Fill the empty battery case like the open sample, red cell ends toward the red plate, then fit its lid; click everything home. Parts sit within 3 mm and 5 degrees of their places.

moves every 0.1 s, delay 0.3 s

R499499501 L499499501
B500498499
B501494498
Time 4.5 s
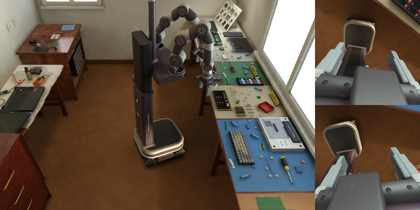C541 R594804633500600500539500408094e576679641 L594792708501600500539500408094e550683724

B502488496
B502481494
R500500498 L500500498 B503474492
B504468491
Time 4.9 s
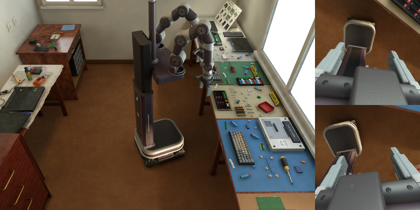C541 R594804632500600500539500408094e577679639 L595792707501600500538500408094e551683723

B505462489
B505457487
B505452485
B505447484
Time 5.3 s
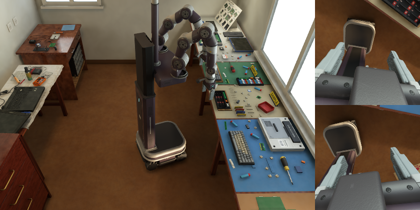C541 R598804619500600500536500407094e581679629 L601792695501600500536500407094e557683713

B506443482
B507439481
B507436480
B507433480
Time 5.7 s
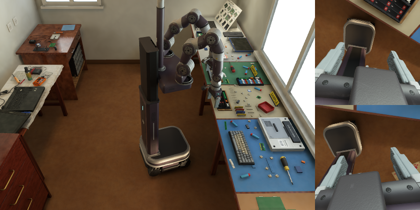C541 R605804597500600500532500405094e588679608 L611792672501600500532500405094e567683694

B507431479
B508429478
B508428478
B508428478
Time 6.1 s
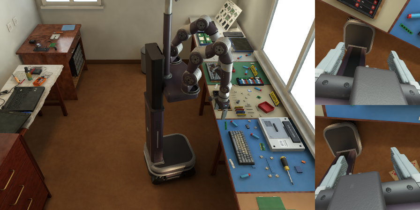C541 R613804567499600500527500404094e596679580 L623792642500600500526500404094e580683667

B507429478
B507429478
B507430479
B507432479
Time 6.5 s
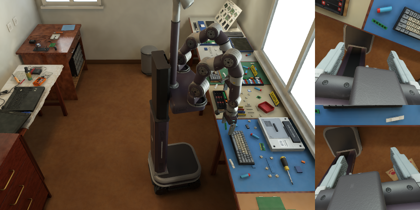C541 R619804533499600500520500402094e603679548 L634792607500600500520500402094e593683635

B507435480
B507439481
B507442482
B506446483
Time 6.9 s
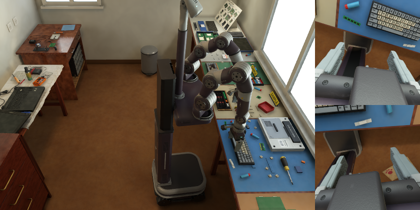C541 R623804501499600500514500401094e608679516 L643792574501600500514500401094e603683604

B505450485
B505456487
B505461488
B504467489
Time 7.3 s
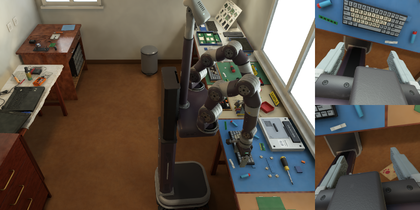C541 R625804474499600500509500400094e610679489 L648792546500600500509500400094e611683577

B503473491
B502479494
B502485496
B501492498
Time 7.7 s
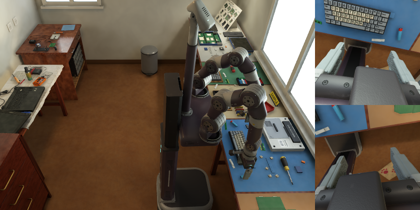C541 R625804456499600500506500400094e611679471 L651792527500600500505500400094e615683558

hold
hold
hold
hold
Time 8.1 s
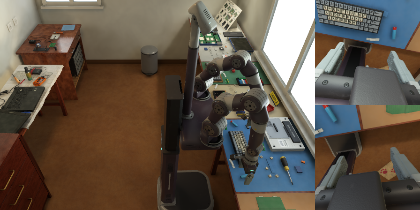C541 R625804450500600500504501400094e611679464 L652792521501600500504500400094e616683551

hold
hold
hold
hold
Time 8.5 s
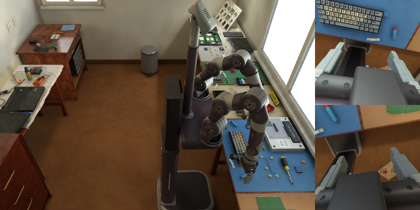C541 R625804451500600500505500400094e612679464 L652792521501600500504500400094e616683551

R506499507500501500460 L497499510500500500460
R514499514500503500460 L494499520500500500460
R526499524500505500460 L490499537500500500460
R537499533500507500467 L486499550500500500470
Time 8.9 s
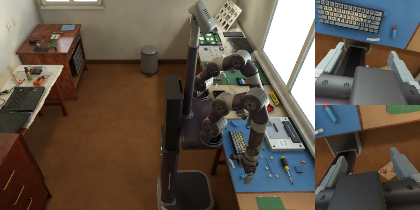C541 R625804451499600500504500400088e612679463 L652792521501600500504500400094e616683551

R544499539500508499500 L484499559
R547499541500508499500 L483499562
R548499541501508499500 L483499562
R548499541501509499500 L483500561
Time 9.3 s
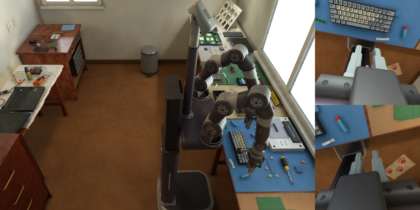C541 R638804461499600500496500400021e618680470 L647792538501600500504500400025e614679558

R548499542501509499500 L482499562
R548499542501508499500 L483499562501499500500
R547499542501508499500 L488499563
R548500542501509499500 L492500564
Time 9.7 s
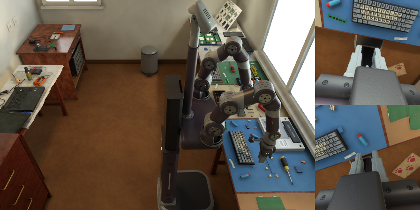C541 R659804477499600499484499401021e628683482 L641792564501600499504499400025e610674572

R548501541501509499500 L492500563501500501500
R548503540501508499500 L488502562
R545511539501508499500 L481509558
R541522536501508499500 L477519553
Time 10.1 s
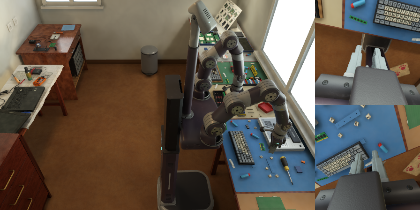C541 R679804495499600499471499404021e637690492 L636792590501600499505498400025e606672585

R535536530501507499500 L479533545
R528547523501505498500 L483545537
R519554515501503498500 L489554526
R510553508 L493558518
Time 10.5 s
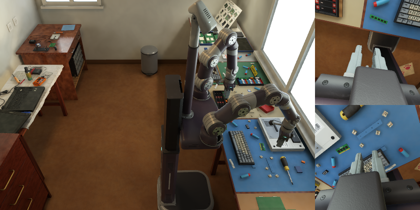C541 R698811510499600499461499408021e647703501 L629798614500600498505498400025e607674599

R504542503501501499500 L495557511
R501527501 L496552506
R500513499 L498541502
L499529500
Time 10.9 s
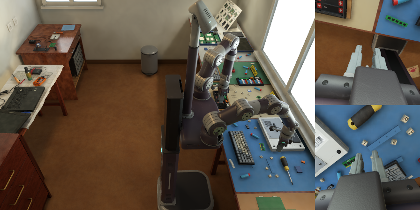C541 R705832516499600499457499410021e656724506 L625821624499600499505499400025e618692618

L499515499
R499499499
hold
hold
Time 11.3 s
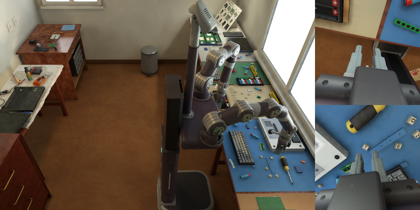C541 R705838516500600500457500410021e657730507 L624837625500600499505499400025e625709627

hold
hold
R499498498
L499498499
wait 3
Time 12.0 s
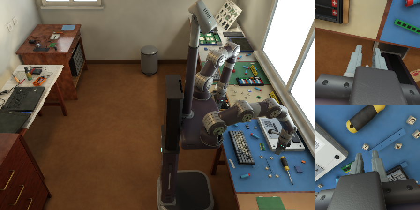C541 R705837516500600500457500410021e657730507 L624838625500600500505500400025e625711627

B503500500
B512500499
B525499499
B538498499
B548498498
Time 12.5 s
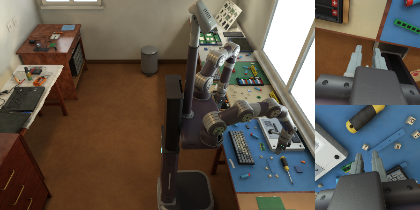C541 R705837516500600500457500410021e657730506 L624837625500600500505500400025e625710627

R503502499 B554498497
B557498497
B557498498
B553498498
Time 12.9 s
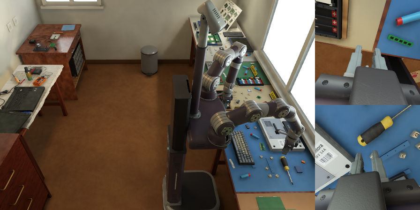C541 R719837515500600500456500410021e672730506 L639837625500600500504500400025e640710627

B545498498
B535499498
B523499499
hold
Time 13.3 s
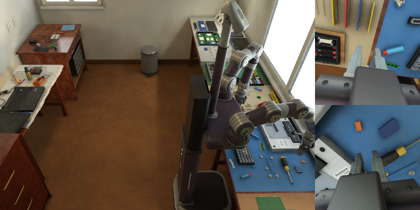C541 R743838514500600500456500410021e695730506 L664837625500600500504500400025e664710626

hold
hold
R498506497 B501500500
R501516495500501500500
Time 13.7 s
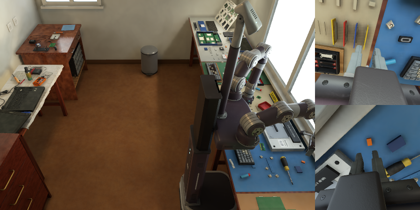C541 R754838514499600500455500411021e706729505 L675838625499600500503500400025e675710626

R502523495
R500525496
R497524498
R497523499
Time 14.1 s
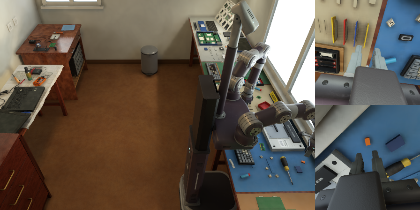C541 R753840513500600500455500411021e706733505 L674837625500600500503500400025e676710626

R498520499
R500516499
R500508499
hold
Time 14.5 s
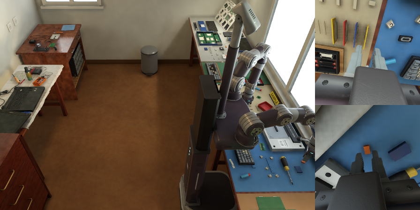C541 R753851512500600500455500411021e707742505 L675837625500600500503500400025e676710626

hold
hold
R500503500
R501507500
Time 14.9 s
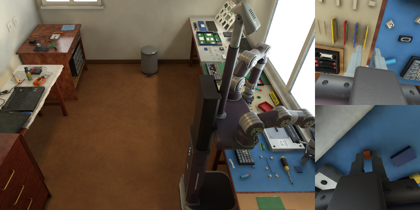C541 R753855512500600500455500411021e707746505 L675837625500600500503500400025e676710626

R500506500
R499502500500500499479
hold
R499499499
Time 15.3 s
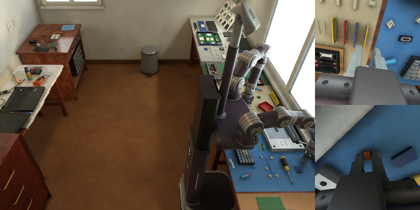C541 R754857512500600500455500411021e707748505 L675837625500600500503500400025e676710626

hold
R499498499
R499491499
R499482499
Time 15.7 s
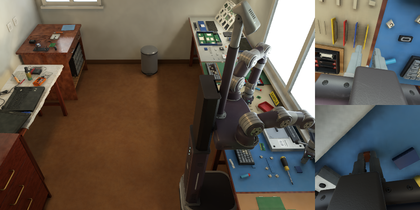C541 R754858513501600500455500411013e707749505 L675837625500600500503500400025e676710626

R496466499500501500500
R490455499500505501500
R474457498500514501500
R457468497500524501500
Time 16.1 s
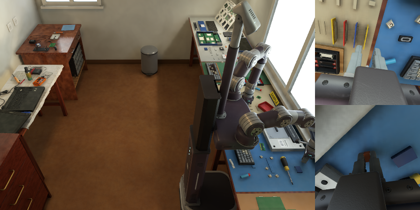C541 R754854512501600500455500411013e707745505 L675837625500600500503500400025e676710626

R445481496500531501500
R440491496500534501500
R439497496500535501500
R439499496500535501500
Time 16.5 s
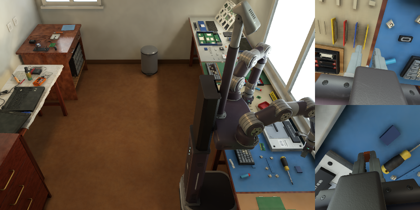C541 R744838512501600500438501421013e703724505 L675837625500600500503500400025e676710626

R441500495500534501500
R445499496500531501500
R458499497501523501500
R473500498501515501500
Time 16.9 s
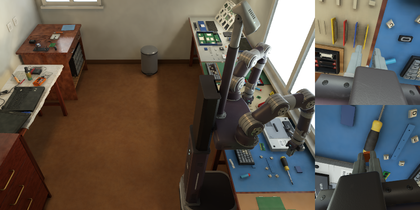C541 R719836511501600499408501460013e696713507 L675837625500600500503500400025e676710626

R486501498500508501500e494500501 Le501500500
hold
R499499499500500500500
hold
